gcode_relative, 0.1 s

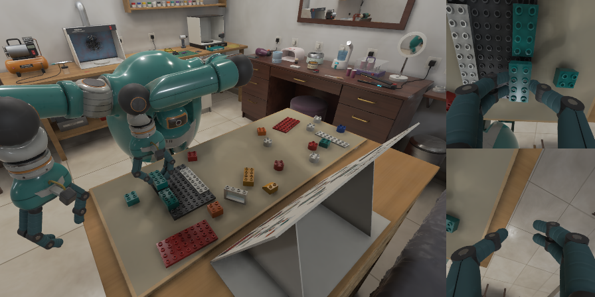R 457 -407 953, 1 -4 -100, 48 -87 4, 37, tips 0 -28 146, 12 27 147, -12 26 147. L 371 -182 906, 0 3 -100, -3 -100 -3, 25, tips 0 20 145, 12 -23 146, -12 -23 146. Base. Camera 886 -332 1334, -66 50 -56, 62 79 -2

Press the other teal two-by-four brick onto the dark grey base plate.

T1 G91 G1 X0.0 Y0.0 Z0.0 A0.0 B0.0 C0.0 S37.9
T2 G91 G1 X2.9 Y-1.2 Z-4.0 A1.1 B-0.4 C0.0 S10.2
